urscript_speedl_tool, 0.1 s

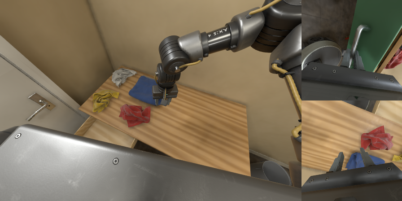R 63 457 291, 0 100 0, -100 0 -9, 51. L -456 831 -39, 31 71 64, 30 -71 64, 12. Base. Head 12 56. Camera 1534, 0 83 56, 100 0 0

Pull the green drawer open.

speedl(in_tool([0.000, 0.000, 0.000, 0.00, 0.00, 0.00]), a=5) # right
rq_move(138) # right
speedl(in_tool([0.005, 0.001, 0.001, 0.02, 0.02, 0.03]), a=5) # left
rq_move(237) # left
set_base([0.000, 0.000, 0.00])
set_head([0.00, 0.00])
